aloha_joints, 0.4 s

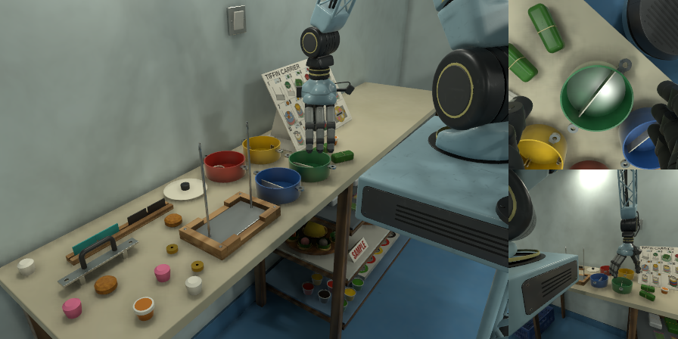R joints 38 31 15 124 -17 27 -137, 532 -228 130, -1 0 -100, -60 80 1, 148, tips 0 -87 176, 30 84 178, 0 84 178, -30 85 178. Torso joints 558. Base. Camera -72 759 592, 59 -67 -45, -76 -64 -4
[0.668, 0.546, 0.256, 2.170, -0.301, 0.465, -2.389, 0.97, 0.000, -0.087, 0.176, 0.030, 0.084, 0.178, 0.000, 0.084, 0.178, -0.030, 0.085, 0.178, 0.558, 0.000, 0.000, 0.000]

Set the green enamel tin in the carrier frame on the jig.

[0.630, 0.587, 0.238, 2.165, -0.323, 0.429, -2.361, 0.97, 0.000, -0.087, 0.176, 0.030, 0.085, 0.178, 0.000, 0.084, 0.178, -0.030, 0.085, 0.178, 0.558, 0.000, 0.000, 0.000]
